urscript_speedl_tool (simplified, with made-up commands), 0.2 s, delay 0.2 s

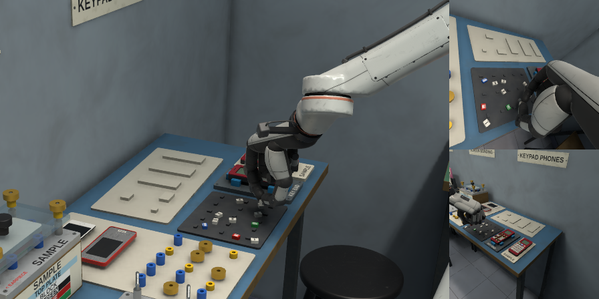R 107 652 1314, -3 100 -1, -44 0 90, 0, tips 24 53 155, 27 78 157, 9 62 93, -14 58 83, -30 58 75. Base. Camera 705, 2 38 92, 100 -5 0

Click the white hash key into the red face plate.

speedl(in_tool([-0.037, 0.068, -0.012, -0.01, 0.04, 1.11]), a=5)
rq_move(255)
set_thumb([0.000, 0.000, 0.000])
set_index([0.000, 0.000, 0.000])
set_middle([0.000, 0.000, 0.000])
set_ring([0.000, 0.000, 0.000])
set_little([0.000, 0.000, 0.000])
set_base([0.000, 0.000, 0.00])
